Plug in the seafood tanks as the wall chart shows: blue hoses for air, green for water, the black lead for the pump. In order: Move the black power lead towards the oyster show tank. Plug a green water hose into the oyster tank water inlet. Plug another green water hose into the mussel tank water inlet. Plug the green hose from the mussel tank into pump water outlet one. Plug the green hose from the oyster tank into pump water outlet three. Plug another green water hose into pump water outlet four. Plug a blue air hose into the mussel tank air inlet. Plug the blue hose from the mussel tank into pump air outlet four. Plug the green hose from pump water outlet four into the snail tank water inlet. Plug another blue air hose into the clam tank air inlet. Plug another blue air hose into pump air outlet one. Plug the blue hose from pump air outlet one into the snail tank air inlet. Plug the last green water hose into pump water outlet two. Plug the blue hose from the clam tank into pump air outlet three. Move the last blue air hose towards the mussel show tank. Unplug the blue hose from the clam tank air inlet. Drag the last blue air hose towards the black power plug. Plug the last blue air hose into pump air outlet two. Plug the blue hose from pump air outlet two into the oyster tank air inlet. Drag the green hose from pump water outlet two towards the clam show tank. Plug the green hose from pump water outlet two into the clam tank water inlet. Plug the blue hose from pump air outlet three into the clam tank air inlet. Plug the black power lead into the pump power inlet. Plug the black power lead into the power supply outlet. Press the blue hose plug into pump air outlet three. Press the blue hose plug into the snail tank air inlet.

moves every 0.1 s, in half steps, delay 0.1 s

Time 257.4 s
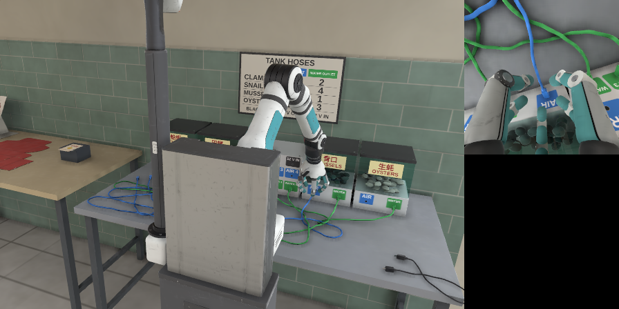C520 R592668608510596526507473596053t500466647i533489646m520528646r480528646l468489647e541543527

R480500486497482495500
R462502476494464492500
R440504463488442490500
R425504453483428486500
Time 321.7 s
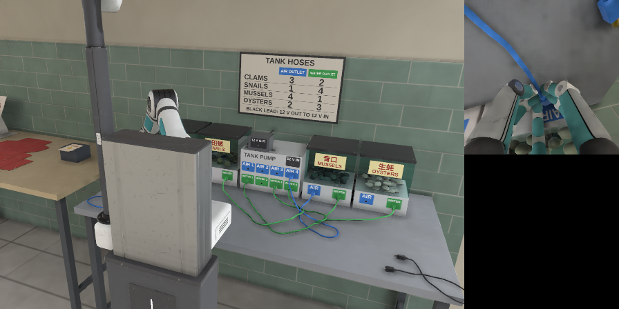C520 R420679682516589542505457590010t500486645i509492644m513503644r488503643l494493642e442571574

R509490521
R510488522
hold
R509486523
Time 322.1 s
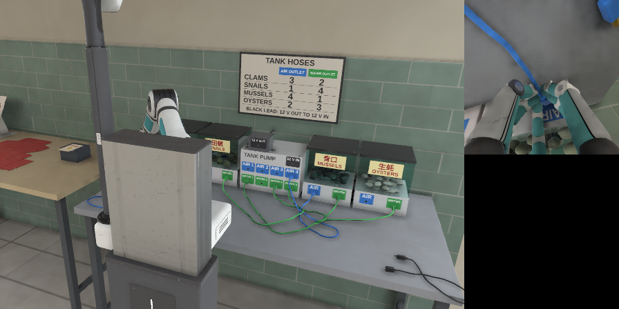C520 R420679682517590541505457590010t500486645i509492644m513503644r489502643l494493642e442571574

R506486524
R508486522
hold
R510486522
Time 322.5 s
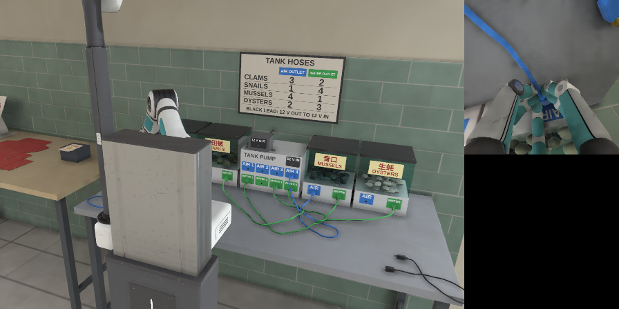C520 R420679682517590541505458590011t500485645i509492644m513503644r489502643l494493642e442571574

hold
hold
R509490523
R509494523
R510498522
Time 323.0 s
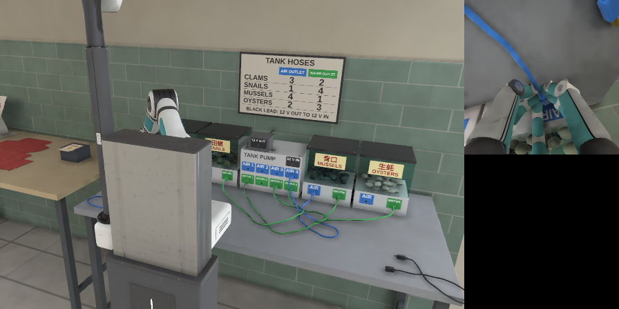C520 R420679682517590541505457590011t500485645i509492644m513503644r488502643l494493642e442571574

R510500522
R509504523
R506504524
R507502519
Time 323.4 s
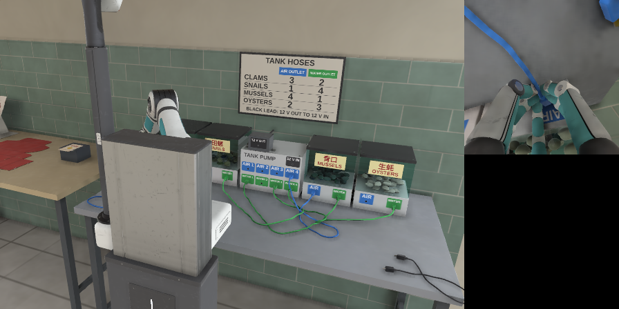C520 R420680683517589542505457590011t500485645i509492644m513503644r488502643l494493642e442572575

R508502512
hold
Rl512509492
hold
hold
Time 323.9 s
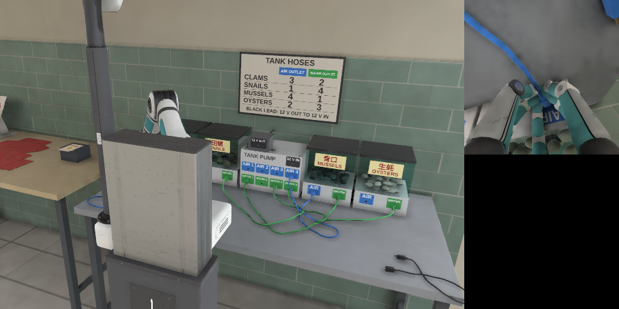C520 R420680683516589542505456590010t500486645i509492644m513504644r488503643l494493642e442573575

R506500505t500511493i487508490m488490490r510492491l509507493
R503500500t500499498i501503497m497502497r502504498l496502500
R501500496t500485501i517498502m507515502r492517503l480497505
R501498493t500481502i523496503m510520503r489521504l475495506
R499492489t500481502i521496503m510520503r488523504l478496505
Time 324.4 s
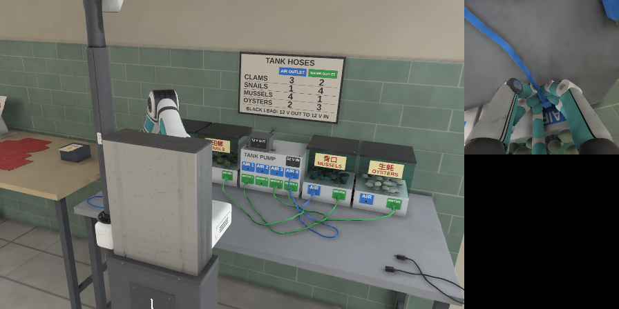C520 R420681683517589543505456590017t500482645i513493643m515508644r487506643l490493642e442572575

R499488486499500502500t500491501i511498502m503513502r489523504
R497482485493500502500t500498500m499506500r492522503
R496474486489500504500i501500500r494520503l498500500
R492464485484500507500m499500500r496518502
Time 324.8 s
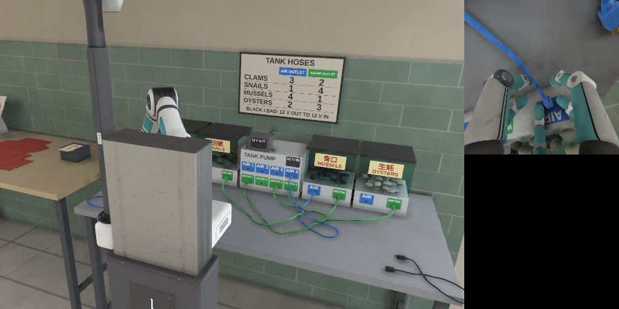C520 R419679680516590541505457590052t500465647i532490647m521528647r478523645l469489647e441569573

R490456484479498509500r499515502
R487458487481498507500
R489468491485500506500r502502501
R495482493491500505500r502494500
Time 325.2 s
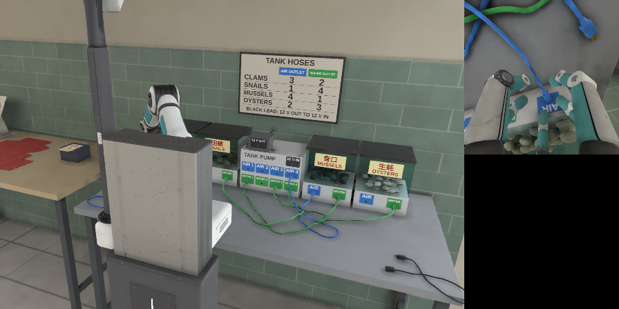C520 R417672676512595530507469595060t500466647i532490646m520528647r477540647l468490647e443567572

Rr503489499
Rr502490499
R500496497r502493499
hold
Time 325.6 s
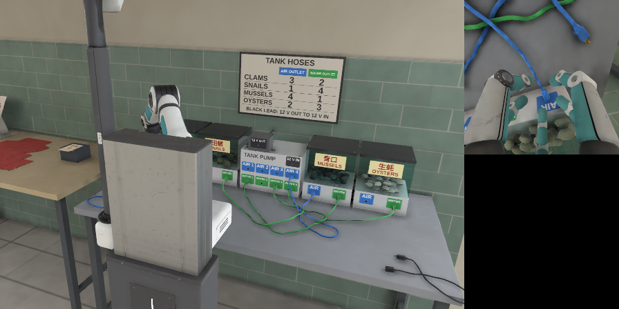C520 R416670676509596526507474596055t500466647i532490646m520528647r479531647l468490647e443567572

hold
R512498489500508503500
R528500476498520506500
R547502456494534510500
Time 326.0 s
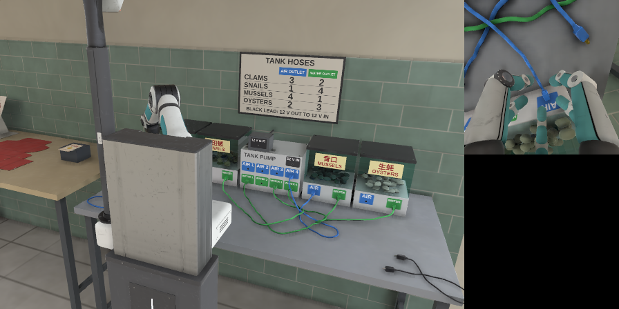C520 R416670675509596525510474596053t500466647i532490646m520528647r480528647l468490647e444566572

R562504442490548515500
R575504432486558517500
R580506426483562517500
R580510426483562514500
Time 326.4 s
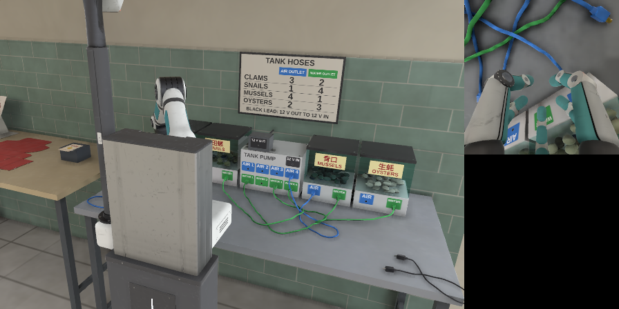C520 R429671663506598516544483588053t500466647i532490646m520528647r480528647l468490647e450558568

R578512429485560511500
R570514436488556508500
R560514444491548505500
R543510458493534502500
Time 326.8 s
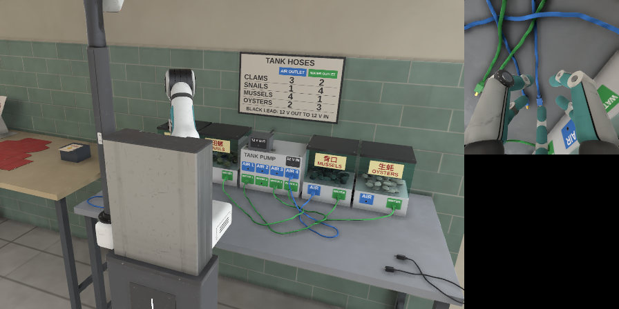C520 R445674648501600504579497561053t500466647i532490646m520528647r480528647l468490647e459551564

R527506473496522502500
R514502486497512500500
hold
hold
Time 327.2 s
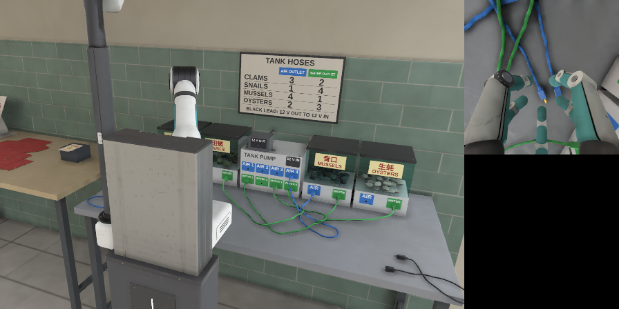C520 R452676642500600500590500544053t500466647i532490646m520528647r480528647l468490647e462549562

hold
hold
R506510492503498500500t500502500i499500500m499499500r501499500l502501500
R512526486503496500500t500505500i495501500m497496500r503496500l505502500
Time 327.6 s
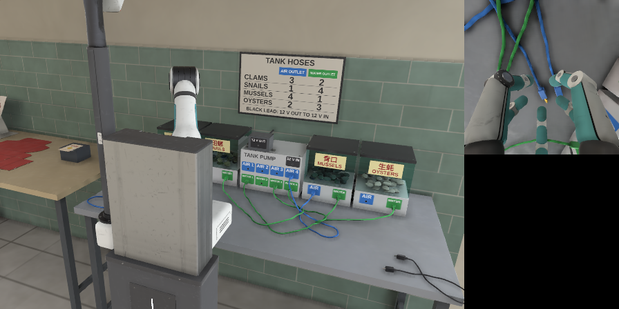C520 R452676642500600500590500544053t500466647i532490646m520528647r480528647l468490647e462550562

R514538483500496500500t500505500
R513542487500496500500t500504500i496501500m497496500r503496500l504501500
R508534491t500504499i495502498m496495498r503495498l506502498
R505522494t500501500i499501500m499499500r500499500l501500500
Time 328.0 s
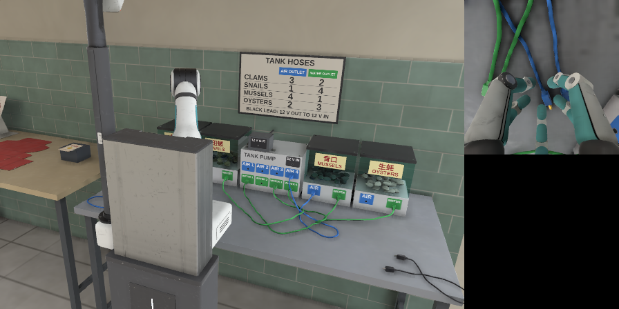C520 R454685639501600501588499547042t500471647i528491646m517523647r483524647l473491647e463552565

Rr500499500
R501500498
hold
Rt500503500i497501500m498497500r502498500l503501500
Rt500506500i494502500m496495500r504495500l506502500
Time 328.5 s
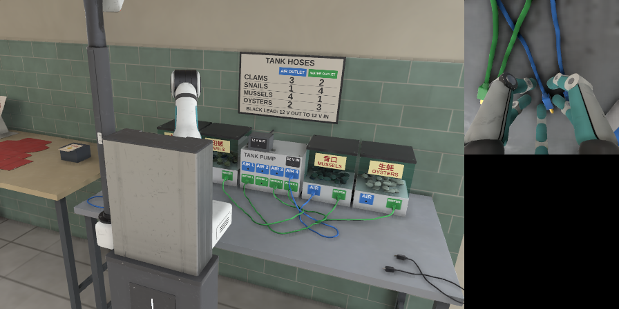C520 R455687639500600501588499547039t500472646i527492646m516522647r484522646l475492646e463553566

Rt500509500i491503500m494492500r505493500l509503500
Rt500510500i490503500m493491500r506491500l510503500
Rt500508500i491503500m499499499r506493500
Rt500507497i491503496m493491495r508492495l509503496
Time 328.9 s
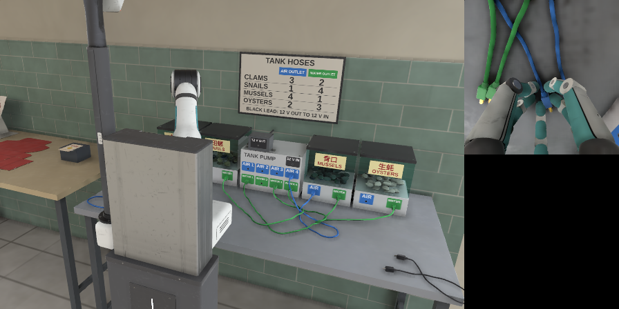C520 R455687639501600501588499547024t500482647i518495647m513517648r486516648l484495647e463553566

Rt500512493i483505490m486482489r514485489l517505490
Rt500516490i478507485m482477484r517481484l521507486
Rm483480485r517484486l516505489
Rt500512493r516488489l512506491
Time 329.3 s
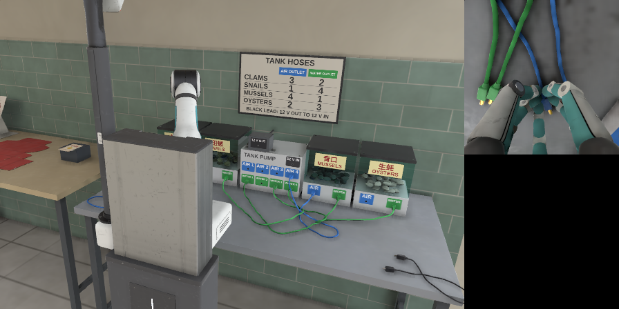C520 R454687639501600501588499547012t500488644i512498644m512510646r488507644l495497642e463553566

Ri482504488l511505492
hold
hold
Rm484484487
